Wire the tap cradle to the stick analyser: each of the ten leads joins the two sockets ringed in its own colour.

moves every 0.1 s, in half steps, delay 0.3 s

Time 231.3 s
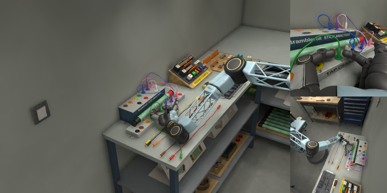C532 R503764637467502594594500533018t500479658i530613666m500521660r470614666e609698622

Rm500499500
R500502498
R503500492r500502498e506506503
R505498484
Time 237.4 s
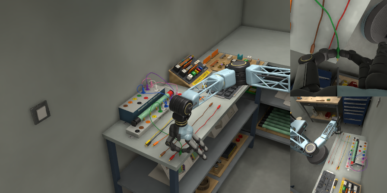C532 R526766545500600500596500472004t500484658i530617663m500511660r470620662e612703623

Ri500496503m500487492r500498501
R503484512500496500500t500508495i500495503m500486492r500497502
R507462529500492500500t500509495i500496503r500495503
R515440560502486500500i500497502m500485491r500494504
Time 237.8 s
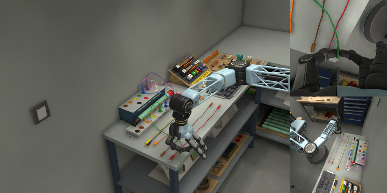C532 R526766545500600500596500472003t500484658i530614665m500511660r470616664e612703623

R522432588506482501500e548454543
R524430607510478501500t500510494i500498501m500483490r500496502e556448545
R526432613514480499500e558444543
R526438615516482499500t500511493i500498501m500482488r500497502e555440537
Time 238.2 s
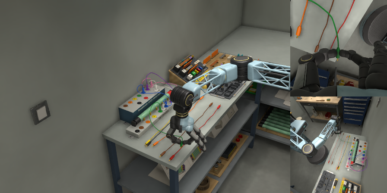C532 R528757553499600501598501479003t500484658i530610669m500511660r470611668e615698626

R524442617520484500500e557438535
R523444619522486500500t500512492i500497501m500481487r500498502e555438531
R521444618522488500500e554442527
R519446618524490500500t500513492i500498502m500479486r500498501e554442523
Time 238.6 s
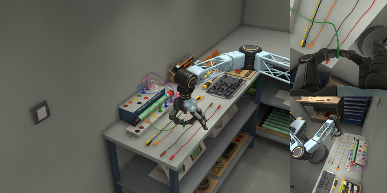C532 R533744576498599510600503493003t500484658i530607670m500511660r470607670e627687635

R519446620524490500500e556438521
R519452618526492500500t500514491i500498502m500478485r500497501e556448519
R517448620526494502500e553448515
R515454620526494500500t500515491i500499500m500477484r500498501e553450513
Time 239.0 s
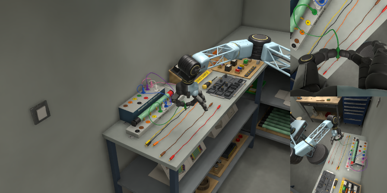C532 R537733601495597526600504502003t500484658i530605671m500511660r470605672e639675641

R513454622526494500500e547450508
R511454622526496500500t500515490i500499500m500476483r500498501e542456506
R509456623526496502500t500516490i500496502m500475482r500497501e544464506
R505456625528496503500e538464503
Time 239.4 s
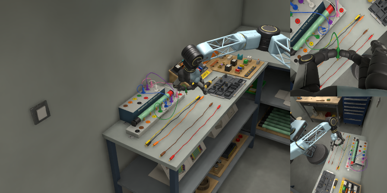C532 R541723626493591541600504509003t500484658i530603673m500511660r470602673e650664644

R501460625528496503500t500516489i500496502m500474481r500498501e530466501
R495460624528498503500e524472500
R489464623526498504500t500517488i500497501m500472479r500498502e516480499
R479468625526498504500e506486499
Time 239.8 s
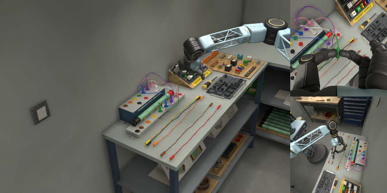C532 R542714652491582557599503512003t500484658i530600674m500511661r470599674e659656645

R469470624528498505500t500518488i500498501r500497502e488488495
R449480614528498503500e467502493
R428492602528498503500
R401512569528498505500
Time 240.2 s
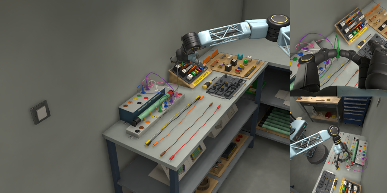C532 R540706678489571570599502514003t500484658i530596675m500511660r470597675e662652645

R383532529530498505500
R377548485530498505500e383552465
R379556457528498505500
R387562438528498507500
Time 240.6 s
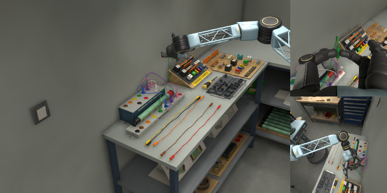C532 R524705697487557581599501515003t500484658i530596676m500511661r470596676e651653643

R394564426528498507500
R401568417528498505500
R405568413528498505500e392566430
R410572409528498505500e396574424
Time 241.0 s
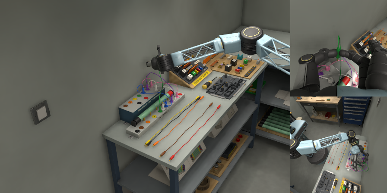C532 R501716689486541590599500515003t500484658i530596676m500511661r470596676e627662634

R416574408526498504500e403578417
R431566419524498504500
R448558435518498504500
R468542459510500503500
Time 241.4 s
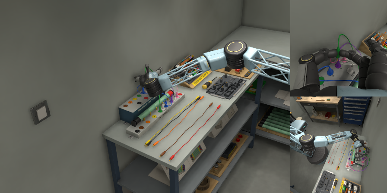C532 R483729673485523596599500516003t500484658i530596676m500511661r470596676e606675621

R482530474504500502500
R491514489t500519488i500499501m500471479r500499500
R498506496
R500502500
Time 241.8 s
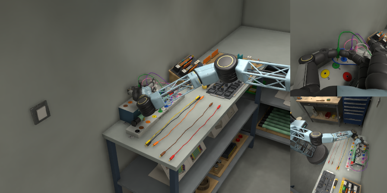C532 R473740662484513598599500516003t500485658i530596676m500511661r470596676e592687607

hold
Rt500519487m500470478
hold
hold
Ri500511494r500511494
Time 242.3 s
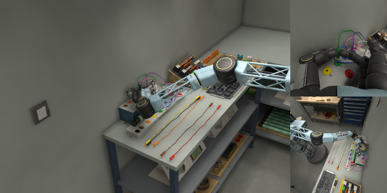C532 R473741660484512598599500516003t500485659i530595677m500511661r470595676e590689605

Ri500517490r500517490
Ri500517490r500517490
Ri500516489r500516489
Ri500516488r500513491
Ri500512490r500510492
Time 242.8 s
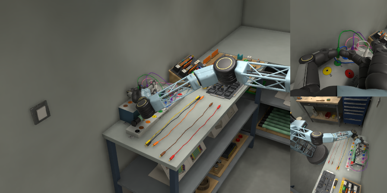C532 R473741660484512598599500516003t500485659i530607670m500511661r470607670e590689605

Rr500508494
Ri500502498
hold
hold
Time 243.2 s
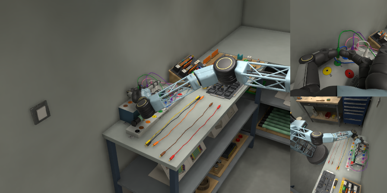C532 R473741660484512598599500516003t500485659i530624658m500511661r470622659e590689605

R501496494
R503496488
R504498482
R505506484
R503512488
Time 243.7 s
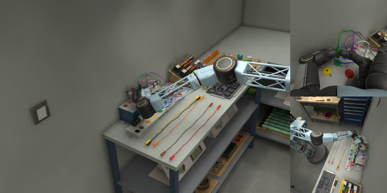C532 R473741660484512598599500516003t500485659i530624658m500511661r470626656e590689605

R500516496
R500512502
R499508506
R503504512
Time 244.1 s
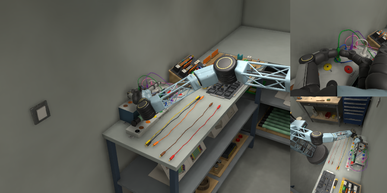C532 R473742657484512598599500516003t500485659i530624658m500511661r470626656e590688605

R506502521
R510498525
R512498527
R510498525
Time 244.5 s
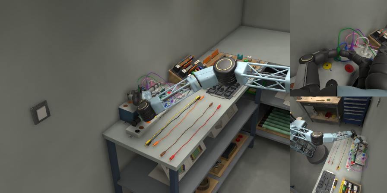C532 R473744658484512598599500516003t500485659i530624658m500511661r470626656e590690605

R510500525
hold
hold
R493498489
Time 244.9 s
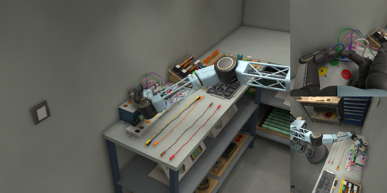C532 R475744663484512598599500516003t500485659i530624658m500511661r470626656e592689607

R486498481
R482498476
R484500478
R489500485
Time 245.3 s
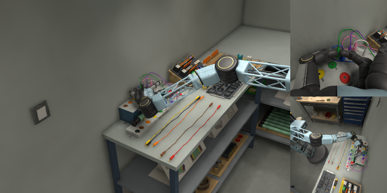C532 R476744665484512598599500516003t500485659i530624658m500511661r470626656e593689608

R497502494
R500504500
R500506502
R500506500
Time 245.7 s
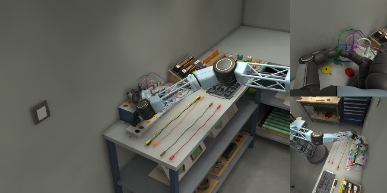C532 R473744661484512598599500516003t500485659i530624658m500511661r470626656e590690604

R500506500
hold
hold
hold
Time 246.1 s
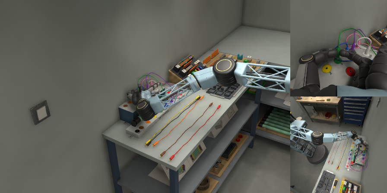C532 R473745661484512598599500516003t500485659i530624658m500511661r470626656e590691604

R500506500
R500512500
R500516498
R500520498
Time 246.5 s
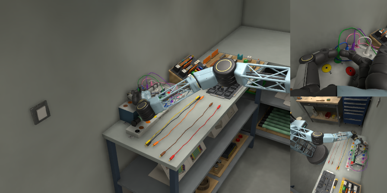C532 R473745661484512598599500516003t500485659i530624658m500511661r470626656e590691604

R500520500
R500520500
hold
hold
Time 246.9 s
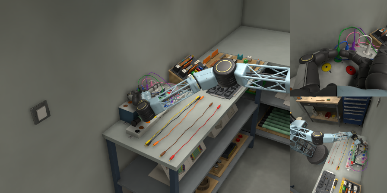C532 R473746661484513598599501516003t500485659i530624658m500511661r470626656e589692603

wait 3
R500512500
R500508500
R500504500
R500500500
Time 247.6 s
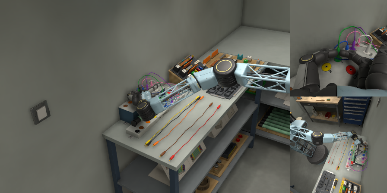C532 R473747661484514598599501516002t500485658i530624658m500511661r470626656e590691604

R500496500
R500490500
R500486500506500501500e502502500
R500484500
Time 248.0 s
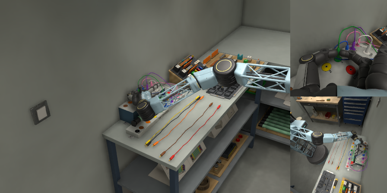C532 R473746661484514598599501516002t500485658i530624658m500511661r470626656e590691604

R500492500502500500500
hold
hold
hold
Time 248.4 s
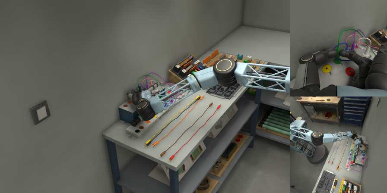C532 R473744661484512598599500516002t500485658i530624658m500511661r470626656e590691604

hold
R505500494
R507500487
R510500481
R510502475
R512500473
R513500469
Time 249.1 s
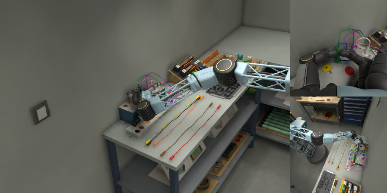C532 R473744659484512598599500516002t500485658i530624658m500511661r470626656e590690605

R515500471
R512500473
R508500479
R505500486
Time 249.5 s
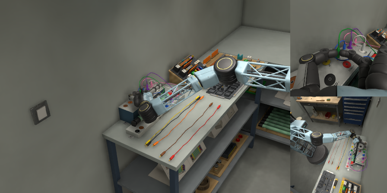C532 R476744654483512598599500517002t500485658i530624658m500511661r470626656e591689606

hold
R500500498
R500492498
R498486498
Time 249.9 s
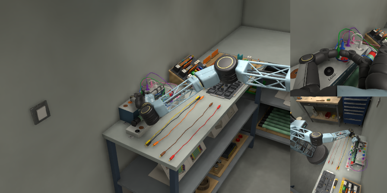C532 R478744650483512598599500517002t500485658i530624658m500511661r470626656e592688606

R492480499
R484482501
R472488501
R463494505
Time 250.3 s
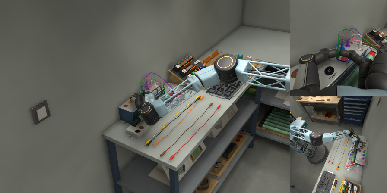C532 R477743649484512598599500517002t500485658i530624658m500511661r470626656e592687607

R465502511
R473506512
R487504511
R496500504
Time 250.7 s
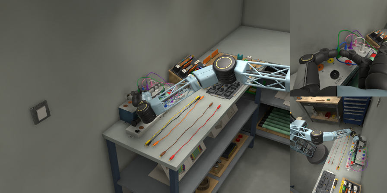C532 R472740650484512598599500516002t500485658i530624658m500511661r470626656e588687603

hold
hold
hold
R505500511
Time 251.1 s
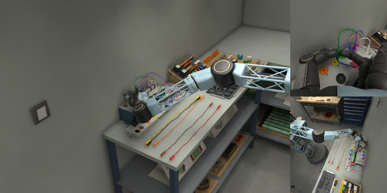C532 R469741652484512598599500516002t500485658i530624658m500511661r470626656e586689599

R512502519
R515504530
R515504530
R511504529
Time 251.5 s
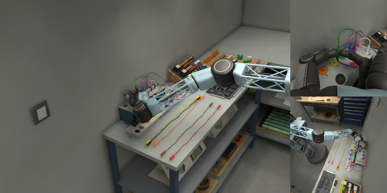C532 R469741653484512598599500516002t500485658i530624658m500511661r470626656e586689600

R510504525
R507504517e507506509
R503502508e505510507
Re502506502
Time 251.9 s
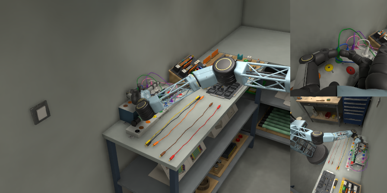C532 R472742659484512598599500516002t500485658i530624658m500511661r470626656e589689603

hold
R500500500
hold
hold
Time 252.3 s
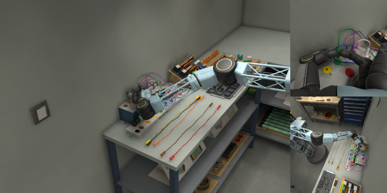C532 R473743660484512598599500516002t500485658i530624658m500511661r470626656e590690605

hold
R500490500
R500482502
R502470502498498500500
R504464502498496500500
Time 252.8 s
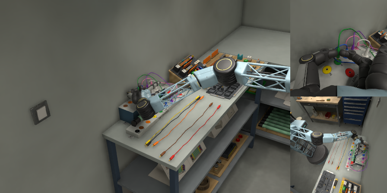C532 R473743660484512598599500516002t500485658i530624658m500511661r470626656e590690604

R506458505500492500500
R505458507500488500500
R509460515500484500500
R510466519500482500500
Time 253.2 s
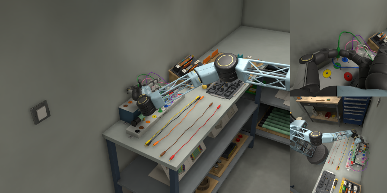C532 R473737661482513598598500518002t500485658i530624658m500511661r470626656e592686607

R510474525500480500500
R508482527500480500500
R507492529500482500500
R504504524500484500500
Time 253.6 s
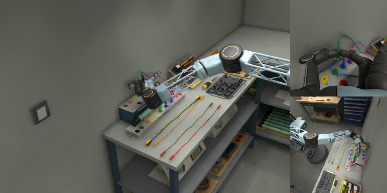C532 R474729664471512595596500529002t500485658i530624658m500511661r470626656e599678615

R503508516500488500500
R501506508500492500500
R502504502
hold
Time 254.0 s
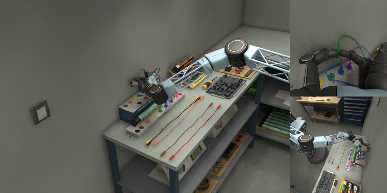C532 R475728669460512591591500541002t500485658i530624658m500511661r470626656e607673622

hold
hold
R500508502
R500520504
